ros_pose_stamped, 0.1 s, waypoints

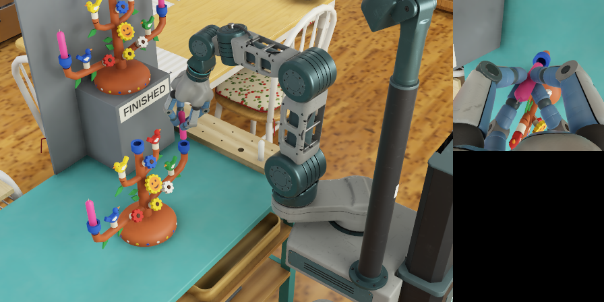R 537 115 1079, 30 8 -95, -82 53 -22, 13, tips 0 -16 157, 17 0 157, 0 16 158, -16 0 157. Base. Camera -417 1143 2072, 49 -62 -62, -79 -61 -1
pose: {position: {x: 0.5370, y: 0.1146, z: 1.0794}, orientation: {x: -0.483, y: 0.861, z: -0.041, w: 0.153}}
gripper: {position: 0.0134}
thumb: {thumb_x: 0.0000, thumb_y: -0.0159, thumb_z: 0.1573}
index: {index_x: 0.0168, index_y: 0.0000, index_z: 0.1573}
middle: {middle_x: 0.0000, middle_y: 0.0165, middle_z: 0.1579}
ring: {ring_x: -0.0157, ring_y: 0.0000, ring_z: 0.1574}
base: {forward: 0.0000, left: 0.0000, turn_left: 0.000}

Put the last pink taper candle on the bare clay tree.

pose: {position: {x: 0.5377, y: 0.1144, z: 1.0643}, orientation: {x: -0.478, y: 0.864, z: -0.042, w: 0.155}}
gripper: {position: 0.0000}
thumb: {thumb_x: 0.0000, thumb_y: -0.0059, thumb_z: 0.1524}
index: {index_x: 0.0018, index_y: 0.0000, index_z: 0.1492}
middle: {middle_x: 0.0000, middle_y: -0.0003, middle_z: 0.1490}
ring: {ring_x: -0.0010, ring_y: 0.0000, ring_z: 0.1494}
base: {forward: 0.0000, left: 0.0001, turn_left: 0.001}
